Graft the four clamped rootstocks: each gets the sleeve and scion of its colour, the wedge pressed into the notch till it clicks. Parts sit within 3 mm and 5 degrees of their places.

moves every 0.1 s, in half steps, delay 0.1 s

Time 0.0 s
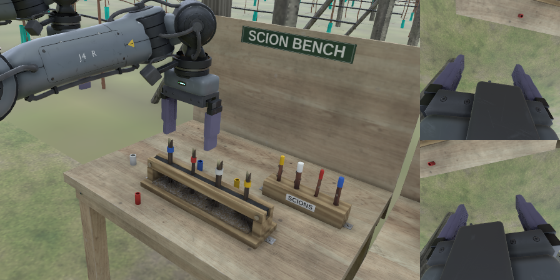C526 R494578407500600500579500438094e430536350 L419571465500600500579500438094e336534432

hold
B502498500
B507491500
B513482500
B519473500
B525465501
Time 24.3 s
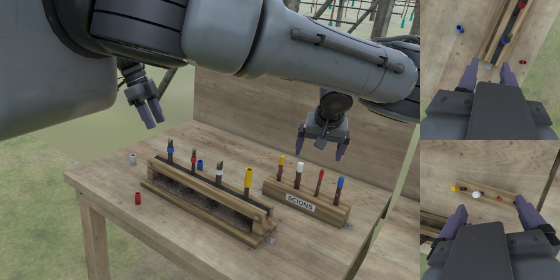C526 R580611465509591541597500477094e566531364 L462611503543589481459500409044e364533494

L421516570502510507500
L428522564502508507500
L445538549502506504500
L464558530
L485576513502502501500
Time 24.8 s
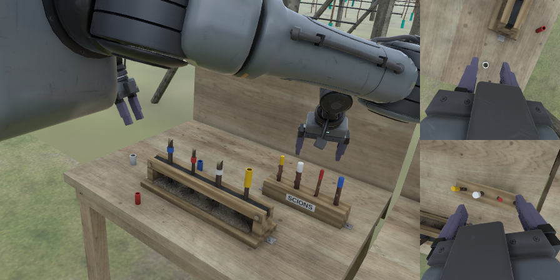C526 R580611465509591541597500477094e566531365 L445621518538590480453500412044e361532493

L498584503e524526501
L501584498
L500578500
L499560502
L500538500
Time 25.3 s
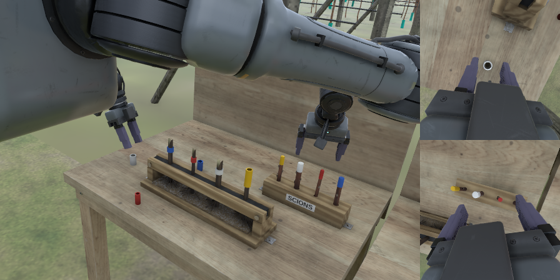C526 R580611465510591541597500477094e566531365 L444642518537591480453500412044e368541492

L500518500
hold
hold
hold
hold
L499512502
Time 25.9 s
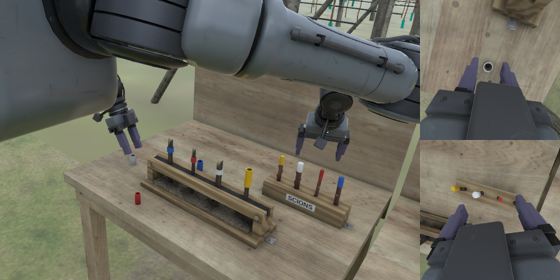C526 R580611465509591541597500477094e566531365 L444644518537591480453500412044e369542492

L500526503
L500536500
L500538500
L499532502
L500524500
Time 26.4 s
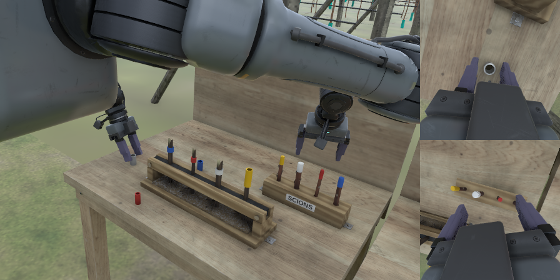C526 R580611465510591541597500477094e566531365 L444653519537591480453500412044e373546491

hold
L500504500
L499500502500500500473
L500500500
hold
hold
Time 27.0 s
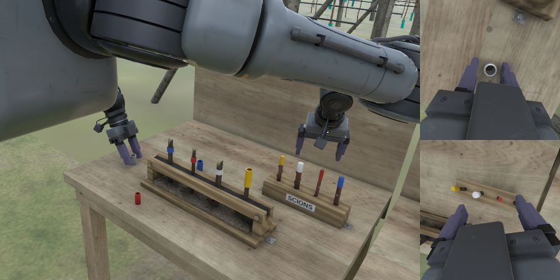C526 R580611465509591541597500477094e566531365 L444654519537591480453500412044e374547491

hold
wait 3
L500500500500500500494
hold
hold
L500484500
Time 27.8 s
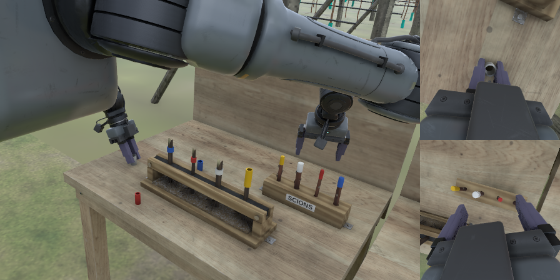C526 R580611465509591541597500477094e566531365 L444654519537591480453500412021e374547491

L500464500
L499438502
L500418500
L500404500
L500400500
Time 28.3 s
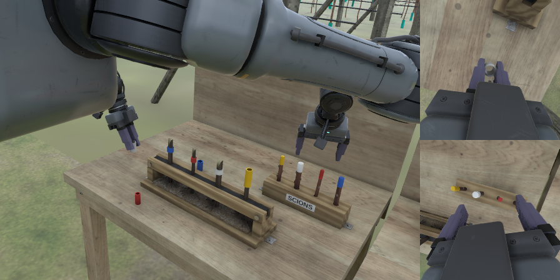C526 R580611465509591541597500477094e566531365 L444636518537591481453501412021e365539492

L500396500
L501398498e476454505
L508406493e482458504
L517420485497500498500
L536446467495500496500
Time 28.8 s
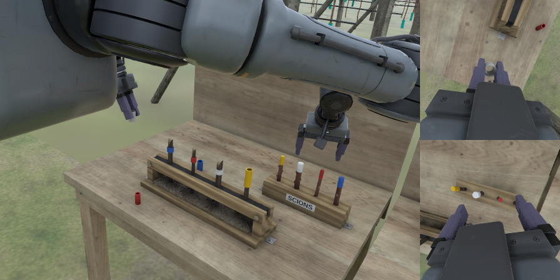C526 R580611465509591541597500477094e566531365 L446610517538590480453500412021e359528493

L556470450495500494500
L572488436493500492500
L578496431492500491500
L579500430492500491500
L579500430492500491500
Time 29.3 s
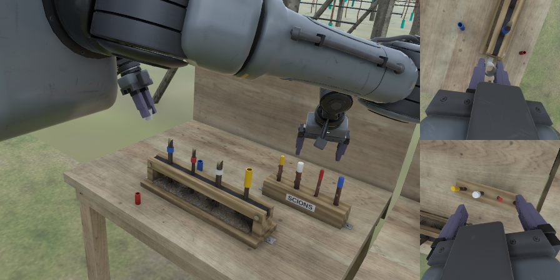C526 R580611465510591541597500477094e566531365 L464606500544586475453498412021e365532494

L579500430493500490500e539520505
L579500430493500490500
L579500430493500490500
L579500430492500491500
L579500430492500491500
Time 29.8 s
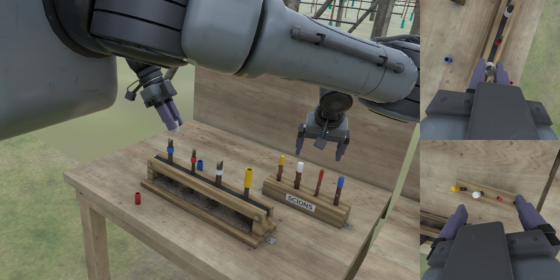C526 R580611465510591541597500477094e566531365 L487606480551580468453496412021e378539495

L578500431493500490500
L578500431493500490500
L575500432495500491500e557524491
L568506438496500492500
L556512450495500494500
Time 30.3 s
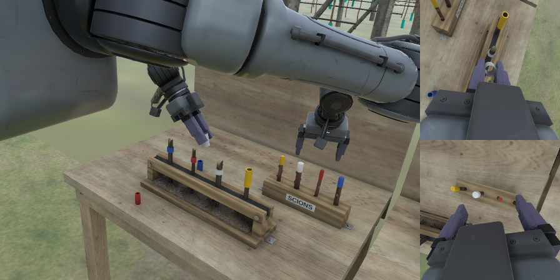C526 R580611465510591541597500477094e566531365 L508606462558573464452495412021e394547492

L536516467495500496500
L517516485
L505510496
hold
hold
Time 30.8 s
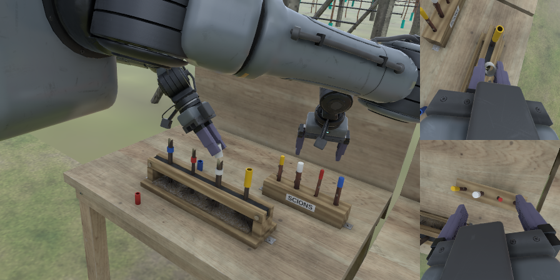C526 R580611465510591541597500477094e566531365 L513609457559571462452494413021e398550490

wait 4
L499500502
hold
hold
hold
L501508498501500498500
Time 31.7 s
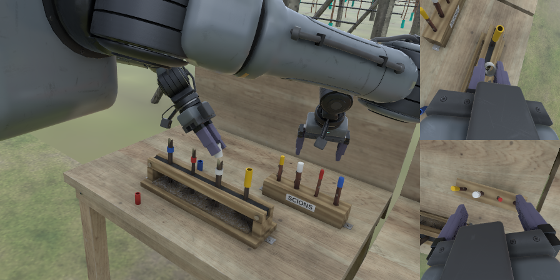C526 R580611465509591541597500477094e566531365 L513609457559571462452494413021e398550490

L501516498
L501516498501498498500
L503508500
L504502498
L505500496
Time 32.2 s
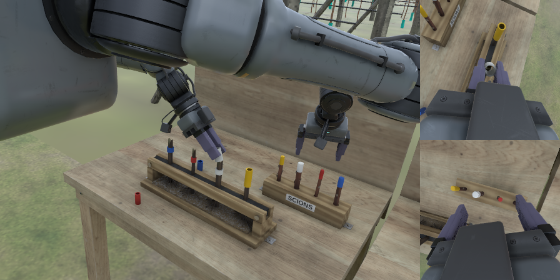C526 R580611465509591541597500477094e566531365 L513612457560571464453495412021e398552489

L505500496
L504500495
L504502495502502501500
L505502494505502506500
L506504495509500512500
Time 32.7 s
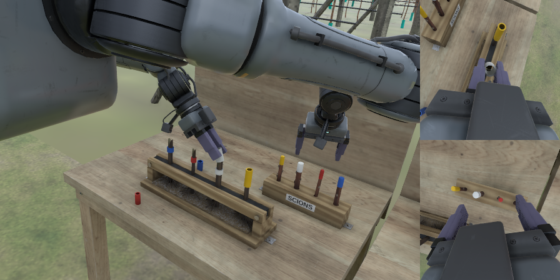C526 R580611465509591541597500477094e566531365 L514612457558574465452496412021e400551490

L506504495512500517500
L505506494516500522500
L504506495517500523500
L502504497517500521500
L501504498514500518500
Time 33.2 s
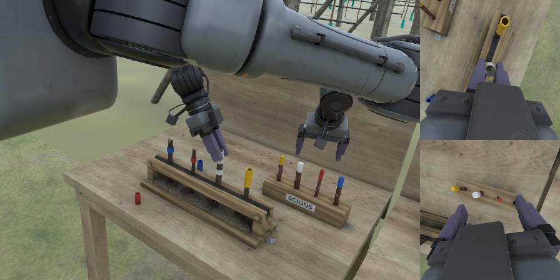C526 R580611465510591541597500477094e566531365 L514614456542588478453500412021e414546489

L501502498507500510500
L500502500502500504500
hold
L500500500
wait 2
L500504500
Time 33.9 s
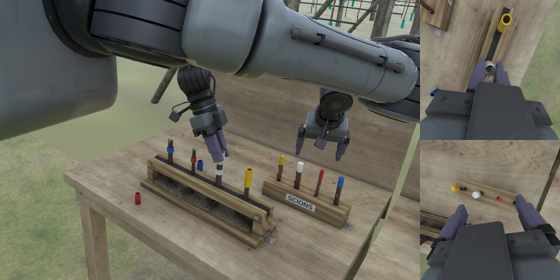C526 R580611465509591541597500477094e566531365 L515614456538591481453501412021e418544489

L500510500
L500516500
L500518500
L500514500498500499500
L500510500498500499523
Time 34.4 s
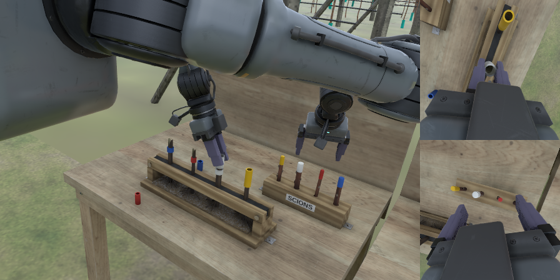C526 R580611465510591541597500477094e566531365 L515618456538590480453501412021e417546488

L500506500
hold
hold
hold
hold
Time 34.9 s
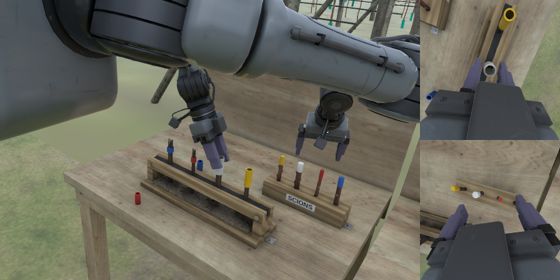C526 R580611465509591541597500477094e566531365 L515618456538590480453501412044e417546488

hold
hold
L500484500500500500494e502484507
L499464502e504476511
L498442503
L490430500
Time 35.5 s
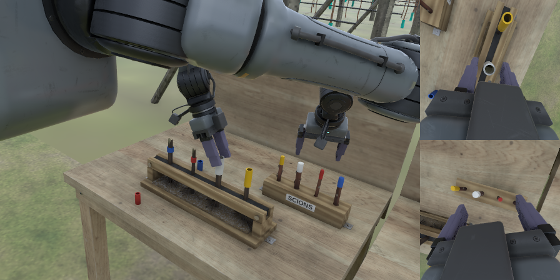C526 R580611465509591541597500477094e566531365 L514613456538590480453501412038e417542490

L470448502
L450480507
L425514508
L413538509
L405550508
